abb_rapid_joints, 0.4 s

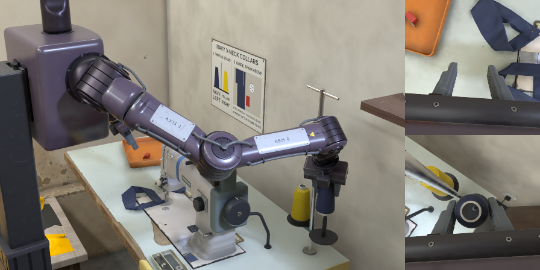R joints 46 43 -23 53 -72 -21 37, 649 -391 997, 42 27 -87, 55 -84 0, 46. L joints -18 37 19 105 -65 -42 61, 431 392 915, 42 -5 -91, -10 -100 1, 45. Torso joints 861. Base. Camera -397 -1333 1724, 51 77 -38, 83 -56 -1
T_ROB_R: MoveAbsJ [46.0,43.4,-23.0,53.5,-71.7,-21.5,37.0], vmax, fine, tool0;
T_ROB_R: g_MoveTo 46.2;
T_ROB_L: MoveAbsJ [-17.9,36.7,19.4,105.4,-64.6,-41.7,60.6], vmax, fine, tool0;
T_ROB_L: g_MoveTo 45.2;
Set_torso [861.1];
Set_base [0.0,0.0,0.0];

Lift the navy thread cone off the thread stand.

T_ROB_R: MoveAbsJ [23.4,52.0,-11.8,84.2,-70.7,-24.6,59.6], vmax, fine, tool0;
T_ROB_R: g_MoveTo 36.5;
T_ROB_L: MoveAbsJ [-17.9,36.7,19.3,105.3,-64.4,-41.7,60.5], vmax, fine, tool0;
Set_base [-0.1,0.1,0.0];
